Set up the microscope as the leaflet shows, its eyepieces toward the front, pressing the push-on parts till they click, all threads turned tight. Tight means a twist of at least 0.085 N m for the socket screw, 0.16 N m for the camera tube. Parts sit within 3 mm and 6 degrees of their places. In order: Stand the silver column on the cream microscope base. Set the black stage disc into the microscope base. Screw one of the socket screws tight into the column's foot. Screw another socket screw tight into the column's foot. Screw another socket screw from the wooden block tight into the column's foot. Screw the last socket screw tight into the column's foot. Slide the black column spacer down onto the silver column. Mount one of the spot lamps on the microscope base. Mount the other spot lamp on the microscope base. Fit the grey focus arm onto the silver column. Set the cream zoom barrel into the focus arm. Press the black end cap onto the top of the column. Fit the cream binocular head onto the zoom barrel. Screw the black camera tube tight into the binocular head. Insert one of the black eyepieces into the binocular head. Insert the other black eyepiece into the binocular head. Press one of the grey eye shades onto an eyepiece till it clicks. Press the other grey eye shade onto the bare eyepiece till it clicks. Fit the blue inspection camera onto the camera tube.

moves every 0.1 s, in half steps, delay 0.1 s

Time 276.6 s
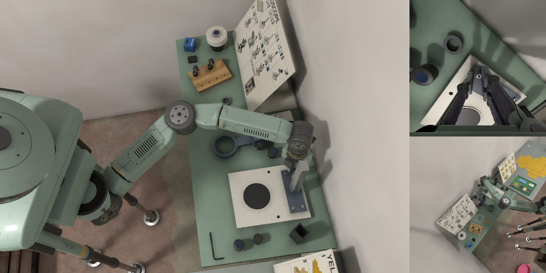C564 R550810359503600491570492429016e459748383

hold
R500500500499458504500
R500500500498414508500
R501498498497390510500
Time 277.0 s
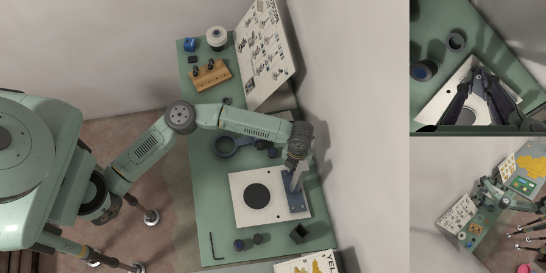C564 R550810359503600491587493452016e459747383

R501498498497390510500
R501500498495390509500
R500502500497398510500
R500500500498434506500
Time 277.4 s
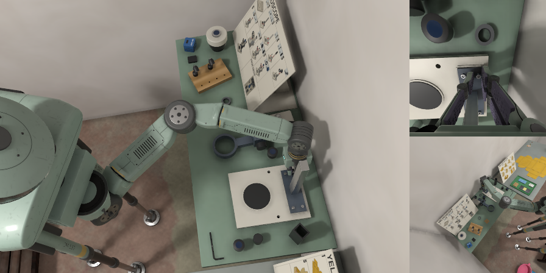C564 R550810359503600491594500533016e459744382

R501498498499472502500
hold
R500500500500500500491
hold
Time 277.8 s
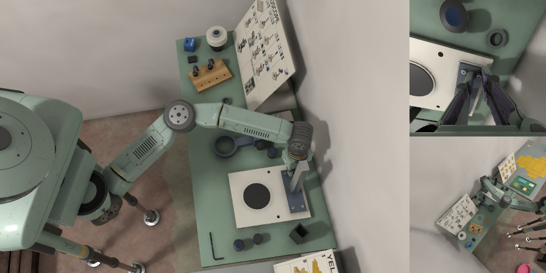C564 R550810359503600491593500538015e459743382

hold
hold
R498500499500508500500
R498500499501544498500
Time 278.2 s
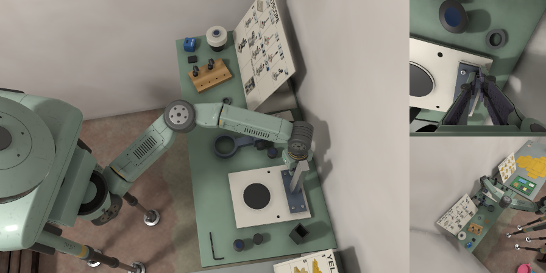C564 R550810359503600491593500536006e459743382

R498500499502582494497
R497500501503606490500
R499500502503610490500
R499500502503612490500
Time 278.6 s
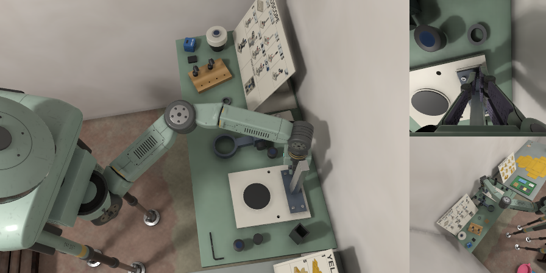C564 R550810359503600491596495472005e459746383

R499500502503606490510
R500500500502566494500
hold
R500502500
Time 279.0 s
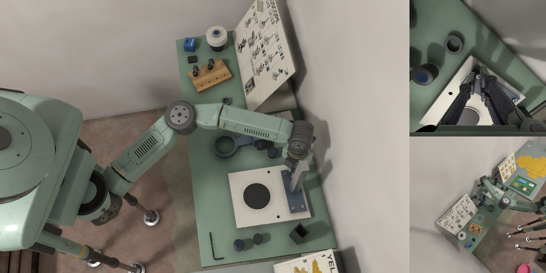C564 R550810359503600491570492429016e460748383

hold
hold
hold
R500500500499462504500
R499500497498424506500
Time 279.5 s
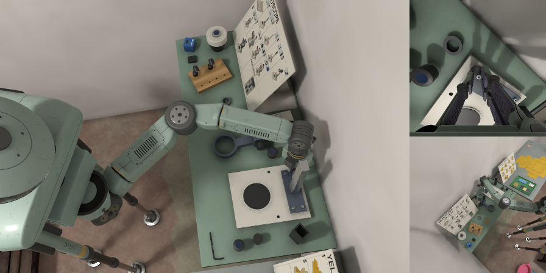C564 R550810359503600491571492431016e460747383

R499500497498404508500
R499498497497402510500
R501498498495402509500
R503500499498410508500
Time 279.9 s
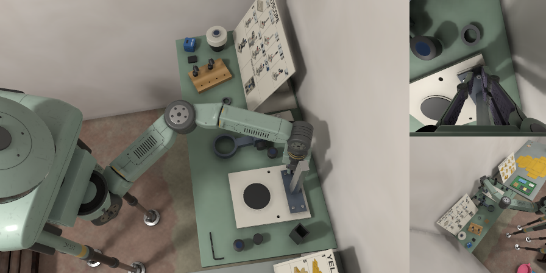C564 R550810359503600491600497498016e459745382

R500500500498440506500
hold
R499500502500496500500
R500500500500500500491
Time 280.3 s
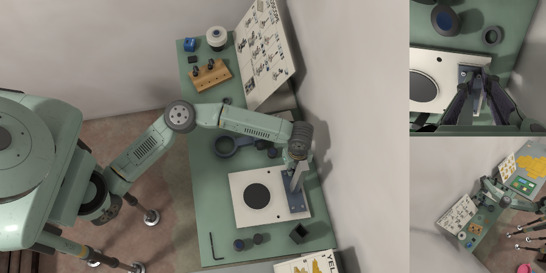C564 R550810359503600491597500525016e459744382

hold
hold
hold
R498500499500506500500
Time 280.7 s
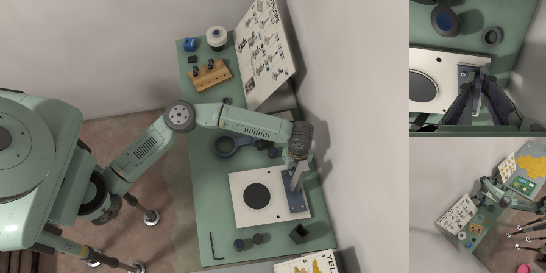C564 R550810359503600491597499525007e460744382

R498500499501538496500
R498500499502574494497
R497500501502594492500
R497500501502598492500
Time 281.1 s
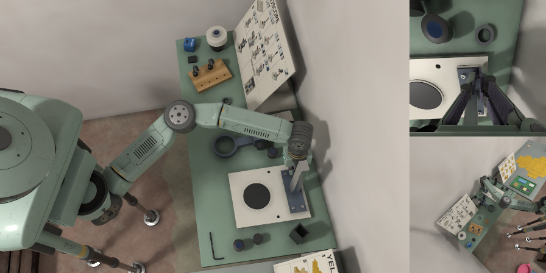C564 R550810359503600491600496492006e460745383

R499500502503600490500
R499502502503594490510
R499502502502560494500
hold
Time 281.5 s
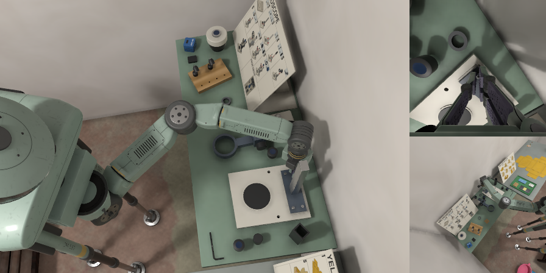C564 R550810359503600491573491432006e459747383

R500502500
hold
hold
R499500497499462504500
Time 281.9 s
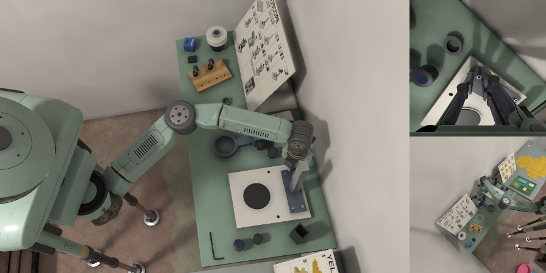C564 R550810359503600491570491429016e459748383

R501500498498424508500
R501500498497404510500
R501498498497404510500e499494497
R501498498498400508500
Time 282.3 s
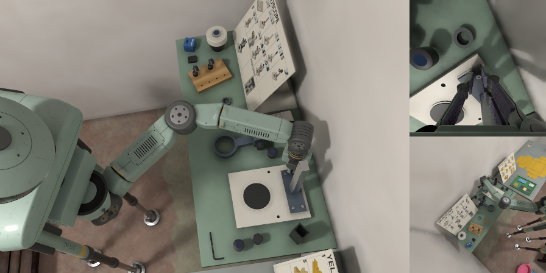C564 R550810359503600491596495473016e460746383

R501500498498408508500
R500500500498440506500
hold
R500500500
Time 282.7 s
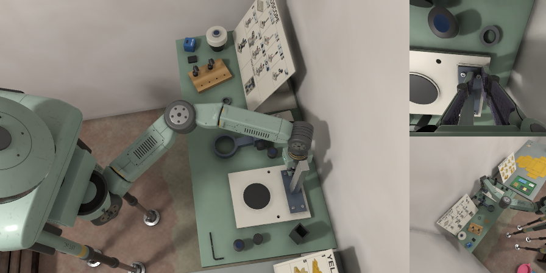C564 R550810359503600491597499525016e460744382

R500500500500500500491
hold
hold
hold
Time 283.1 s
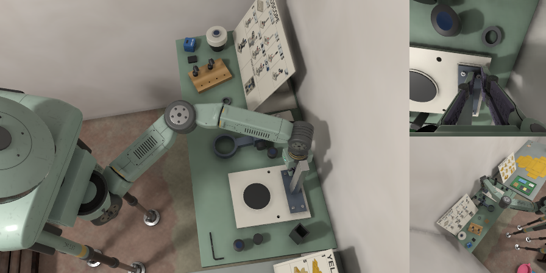C564 R550810359503600491597499526007e460744382

R498500499500508500500
R498500499501540496500
R498500499502574494497
R500500500502594492500
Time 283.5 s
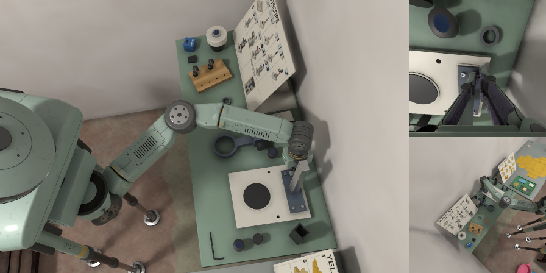C564 R550810359503600491600498508006e460745383

R499500502503598490500
R499500502503598490500
R499502502502592492510
R500502500501558496500
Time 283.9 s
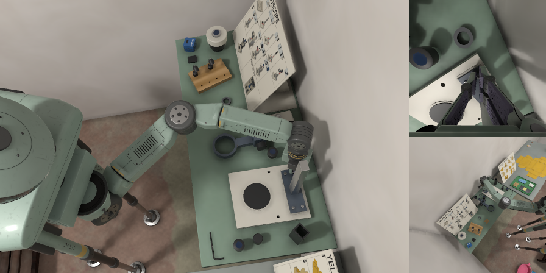C564 R550810359503600491582493443005e460748383

hold
R501502498
R500500500
hold
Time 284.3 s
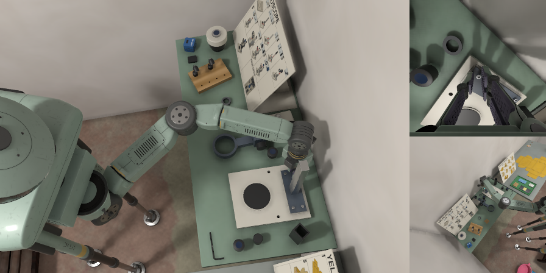C564 R550810359503600491570492429016e460748383

hold
R500500500499462502500
R499500497498424506500
R499500497497404510500
R499500497497402510500
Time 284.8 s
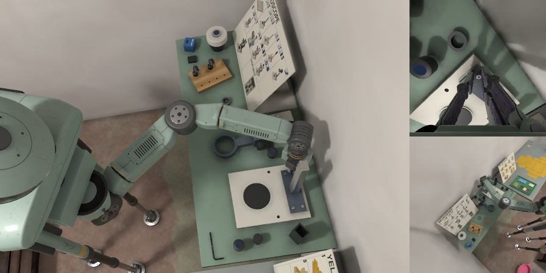C564 R550810359503600491593494464016e459747383

R501500498497400510500
R501498498498408508500
R500500500498440506500
R500500500499476502500
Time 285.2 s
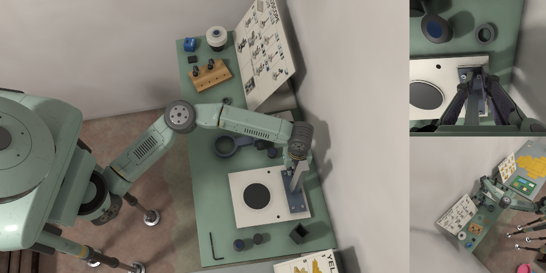C564 R550810358503600491597499523016e460744382

hold
R500500500500500500491
hold
R500500500
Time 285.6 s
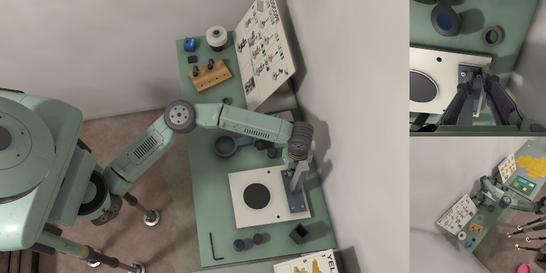C564 R550810358503600491597500525015e460744382

hold
hold
hold
R498500499500506500497
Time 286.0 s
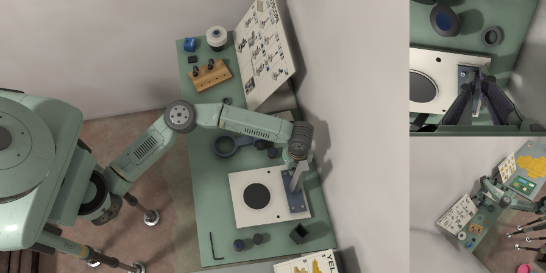C564 R550810359503600491597499525006e460744382

R498500499501538496500
R498500499502574494500
R498500499502594492500
R498500499502600492500
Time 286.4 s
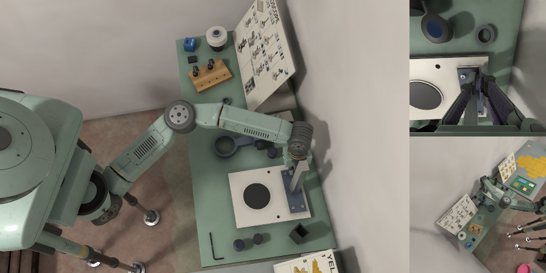C564 R550810359503600492598496483005e460746383

R497500501502598492500
R497500501502592492510
R498500499500560494500
R498500499499526497500
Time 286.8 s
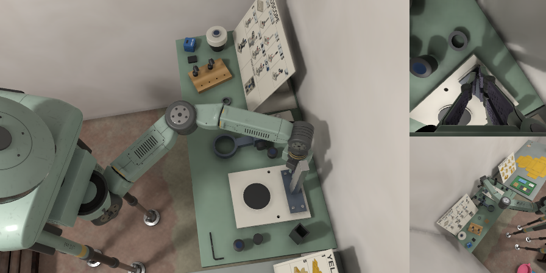C564 R550810359503600492574492433007e459748383

hold
hold
hold
hold
R500500500499458504500
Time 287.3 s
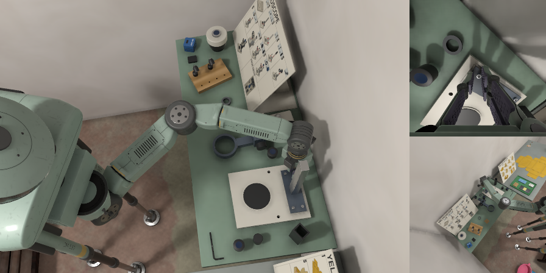C564 R550810359503600491570491429016e459748384

R501500498498416508500
R501500498497396510500
R501500498497394510500
R501498498497396510500
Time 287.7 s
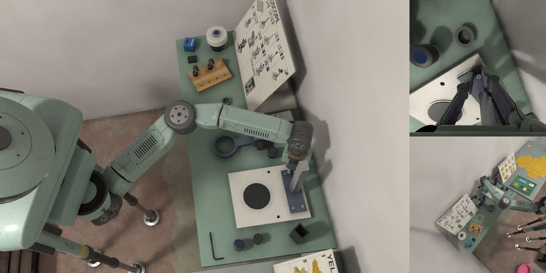C564 R550810359503600491597495478016e459746383

R501500498497404510500
R500500500498436506500
R500500500499472502500
hold
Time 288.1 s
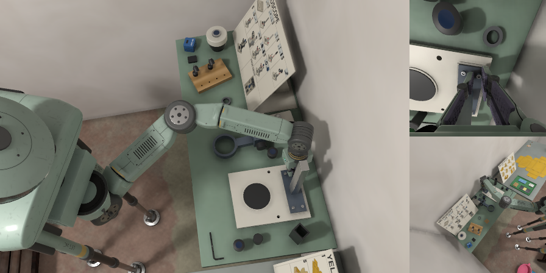C564 R550810358503600491594500533016e459744382

R500500500500500500491
hold
hold
hold
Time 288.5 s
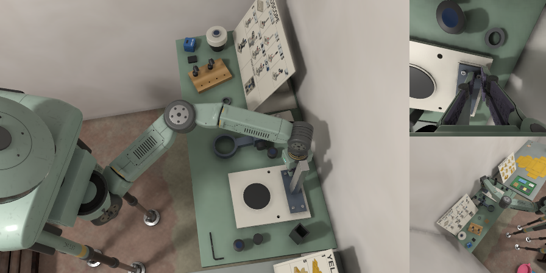C564 R550810359503600491594500534007e459744382

R499500497500508500500
R498500499501542496500
R498500499502580494497
R498500499502602492500
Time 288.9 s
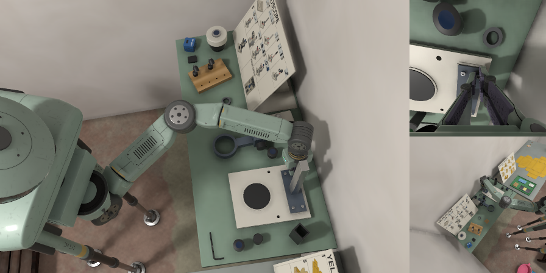C564 R550810359503600491599498516006e459745383

R498500499503608490500
R497500501503608490500
R499500502502600492510
R500500500502564494500
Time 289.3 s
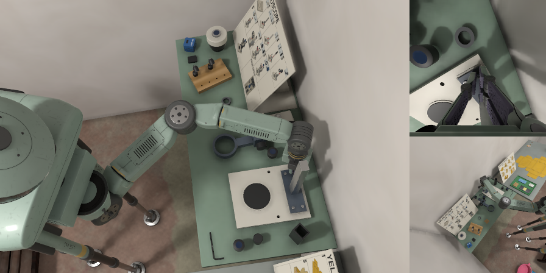C564 R550810359503600491583493445005e460747383

R498500499501528498500
hold
hold
hold
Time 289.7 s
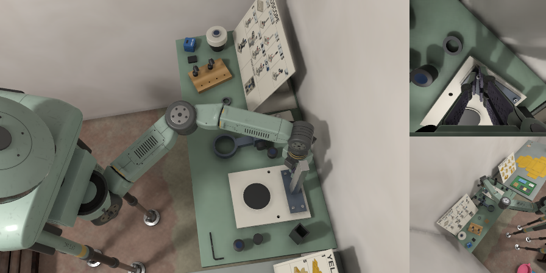C564 R550810359503600492570492429005e460748383

hold
hold
hold
hold
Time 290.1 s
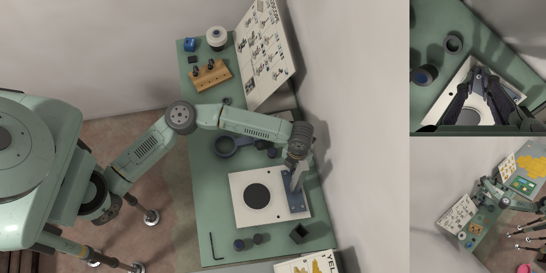C564 R550810359503600491570492429016e460748383

R500500500499462504500
R500500500498422506500
R501500498498402508500
R501500498498404508500
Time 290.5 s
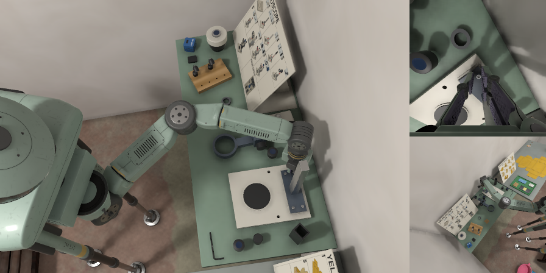C564 R550810359503600491596495473016e459746383

R501498498495402509500
R500500500497408510500
R500500500498440506500
R501500498499476502500
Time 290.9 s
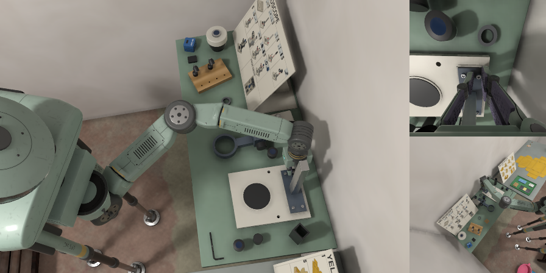C564 R550810358503600491597499524016e460744382

hold
R500500500500500500491
hold
hold
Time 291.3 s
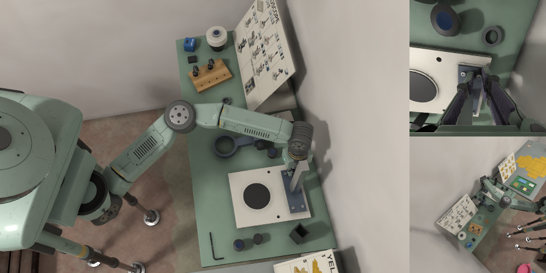C564 R550810358503600491597500525012e460744382

hold
hold
hold
R498500499500508500497
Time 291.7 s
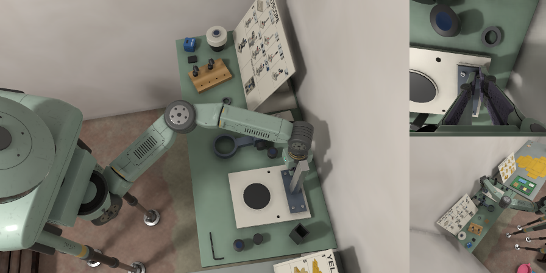C564 R550810359503600491597499525006e460744382

R498500499501540496500
R498500499502574494500
R500500500502594492500
R500500500502596492500
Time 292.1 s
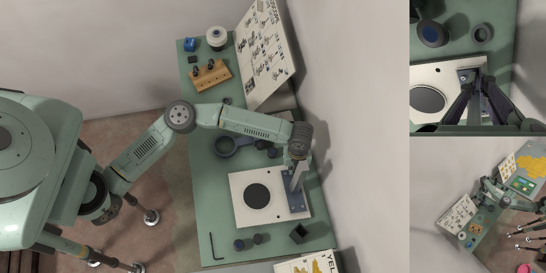C564 R550810359503600491598496483005e460746383

R499500502503600490500
R499500502502592492510
R499500502502558494500
R498500499499522497500
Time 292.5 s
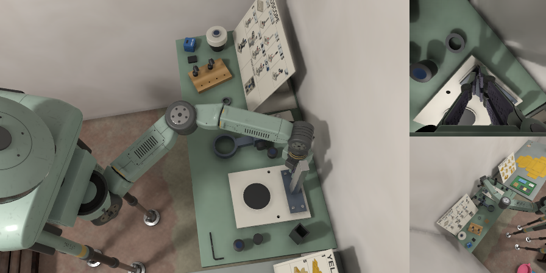C564 R550810359503600492571492430008e460748383

hold
hold
hold
hold
R500500500499462504500
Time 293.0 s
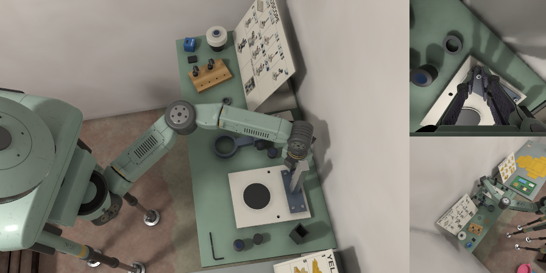C564 R550810359503600491570491429016e459748384

R500500500498422508500
R501498498497404510500e501492496
R501498498498404508500
R501500498498404508500
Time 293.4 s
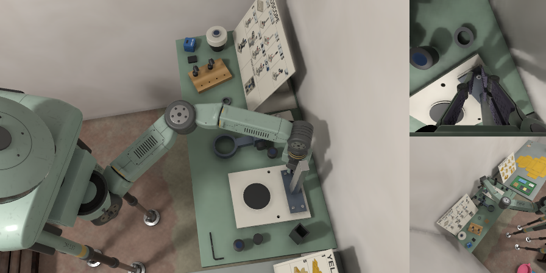C564 R550810359503600491596495473016e459746383

R501500498498410508500
R501500498498442506500
R500500500499476504500
hold
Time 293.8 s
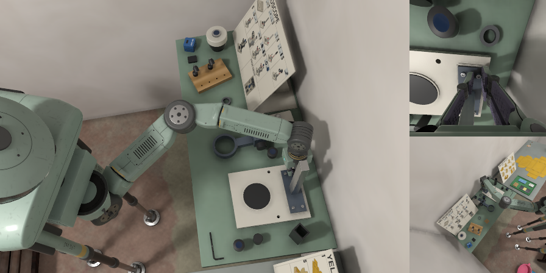C564 R550810358503600491597499525016e459744382

R500500500500500500491
hold
hold
hold
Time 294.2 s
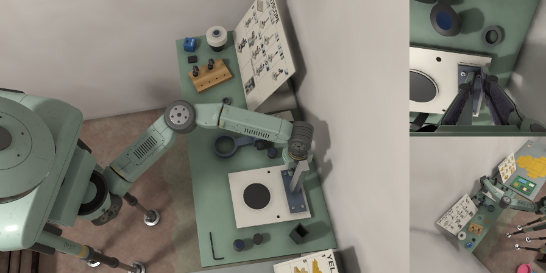C564 R550810359503600491597499526007e459744382

hold
hold
R498500499500508500497
R498500499501540496500
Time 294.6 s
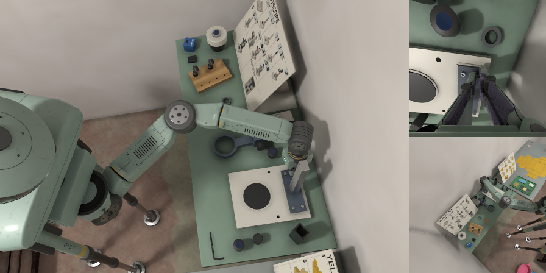C564 R550810359503600491598499521006e459745382

R498500499502574494500
R498500499502592492500
R500500500502598492500
R499500502503600490500
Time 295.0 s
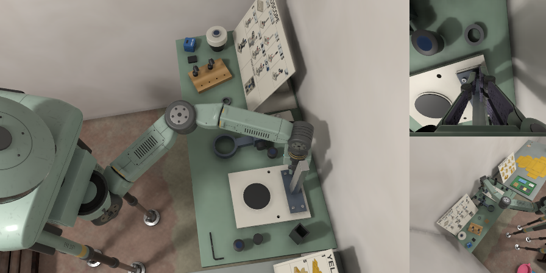C564 R550810359503600491594494466005e460747383

R499500502502594492510
R500500500502560494500
R498500499499524497500
hold
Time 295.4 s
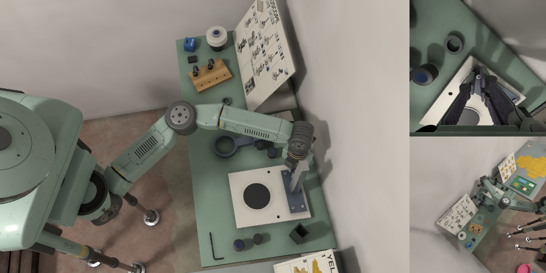C564 R550810359503600491570492429016e459748383

hold
hold
R500500500499458504500
R500500500498418508500
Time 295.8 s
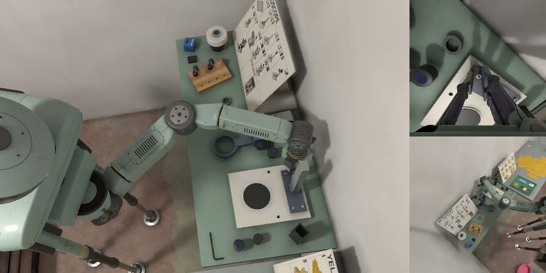C564 R550810359503600491576492436016e459748383

R501500498497398510500
R501500498497398510500
R501498498497396510500
R500500500497406510500
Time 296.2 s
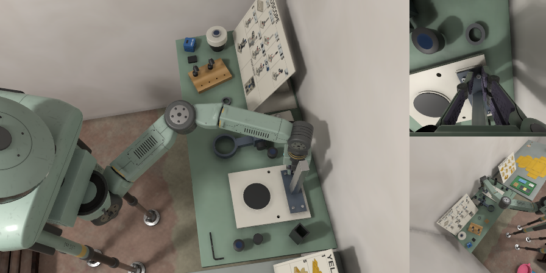C564 R550810359503600491599498513016e459745383

R500500500498438506500
hold
R500500500500496500500
R500500500500500500491
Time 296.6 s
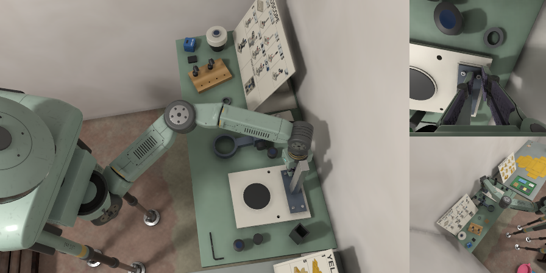C564 R550810359503600491595500531016e459744382

hold
hold
hold
R498500499500506500500
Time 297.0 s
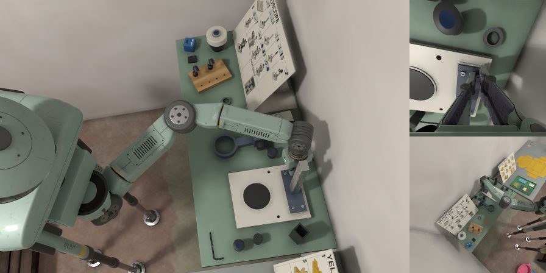C564 R550810359503600491595500531006e459744382

R498500499501540496500
R498500499502578492497
R497500501502598492500
R499500502502604492500
